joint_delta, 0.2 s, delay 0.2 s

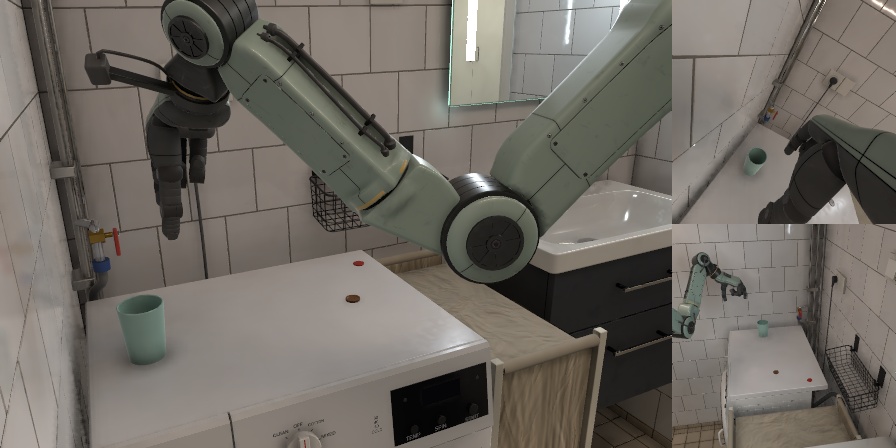R joints -69 36 100 -39 -108 53, 413 547 279, 9 15 -99, 100 -6 8, 61, tips 20 0 149, 20 108 150, 8 53 90, -14 48 80. Torso joints 716. Camera -280 619 474, 87 -38 -32, -40 -91 -3

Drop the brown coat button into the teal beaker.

R550331644514651528478t500516491i502482480m500500500r500500500
